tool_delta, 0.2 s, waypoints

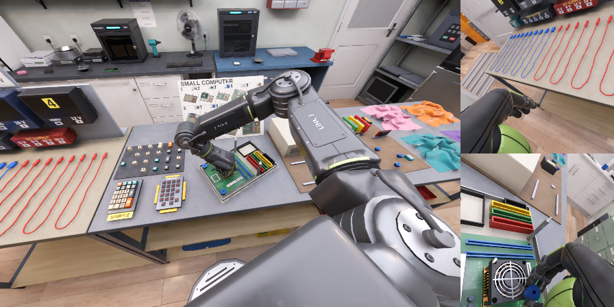R -20 493 353, 0 100 0, 100 0 0, 13, tips 15 30 124, 24 59 125, 6 58 125, -9 40 61, -21 39 55. L -566 355 -11, 1 100 0, 89 -1 -46, 96, tips 15 12 123, 21 -106 124, 4 -106 125, -13 -107 122, -28 -104 102. Base. Head -28 48. Camera 574, 0 74 67, 100 0 0

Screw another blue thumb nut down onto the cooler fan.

R498500500500500549487t502516495i499492497m499493497r500500498l500500500 L500501499501500501500r500500500 B500500500 E502500
